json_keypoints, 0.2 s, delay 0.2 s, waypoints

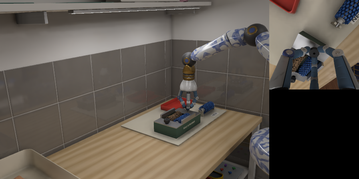R 614 -72 92, 1 0 -100, -100 -9 -1, 23, tips 0 -20 146, 18 9 145, -16 10 145. Base. Camera -127 1042 586, 69 -67 -28, -71 -70 -4
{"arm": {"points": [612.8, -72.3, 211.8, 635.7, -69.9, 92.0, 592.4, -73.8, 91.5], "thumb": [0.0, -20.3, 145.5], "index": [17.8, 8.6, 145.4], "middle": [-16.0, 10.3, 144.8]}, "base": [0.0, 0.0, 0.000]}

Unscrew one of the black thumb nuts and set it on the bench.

{"arm": {"points": [612.8, -72.5, 214.9, 628.3, -70.7, 95.0, 599.8, -73.2, 94.7], "thumb": [0.0, -10.7, 141.5], "index": [4.9, 2.6, 139.2], "middle": [-6.2, 3.5, 140.5]}, "base": [0.5, -0.2, 0.000]}
